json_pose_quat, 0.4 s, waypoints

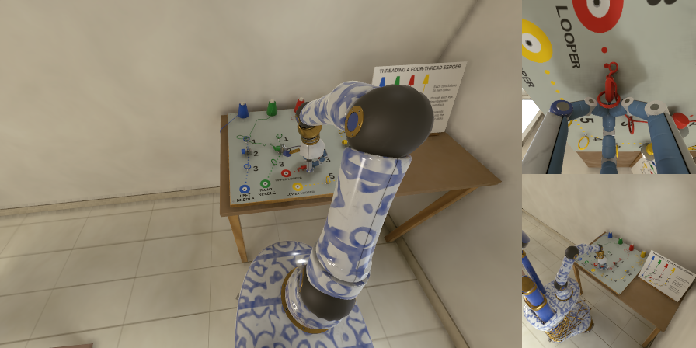R 483 -121 799, 1 -28 -96, 88 -46 14, 0, tips 0 -8 133, 7 5 133, -7 4 132. Base. Head -6 51. Camera 15 142 1366, 62 -7 -78, -11 -99 0
{"arm": {"position": [0.483, -0.121, 0.799], "rotation": [0.124, 0.852, 0.504, -0.067], "gripper": 0.000, "thumb": [0.000, -0.008, 0.133], "index": [0.007, 0.005, 0.133], "middle": [-0.007, 0.004, 0.132]}, "base": [0.000, 0.000, 0.000], "head": [-0.113, 0.897]}

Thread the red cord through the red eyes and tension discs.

{"arm": {"position": [0.483, -0.120, 0.796], "thumb": [0.000, -0.004, 0.130], "index": [0.004, 0.002, 0.130], "middle": [-0.004, 0.002, 0.130]}, "head": [-0.111, 0.897]}
